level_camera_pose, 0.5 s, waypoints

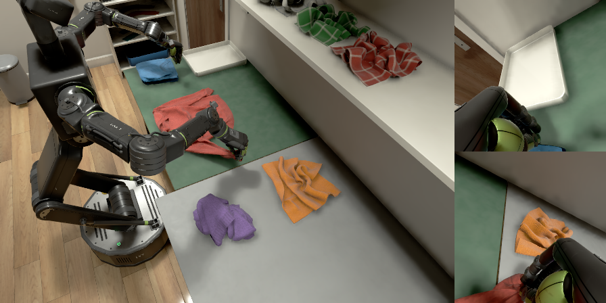R 40 893 764, 0 100 1, 100 0 1, 0, tips 16 37 123, 21 51 125, 3 45 124, -13 47 122, -28 49 109. L -259 894 1395, -1 100 0, -67 -1 -74, 0, tips 14 -40 125, 21 -52 126, 4 -50 126, -13 -51 122, -28 -52 109. Base. Camera 1803, 0 76 65, 100 0 0
R510723441500600501600500501000t500500500i500500500m500500500r500500500l500500500 L435724599499600500433499426000t500500500i500500500m500500500r500500500l500500500 B500500500

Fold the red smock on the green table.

R509723438500600501600500501000t502521491i499487495m502494497l500501500 L432723600498600500435499424000t502489497i500507498m500502498
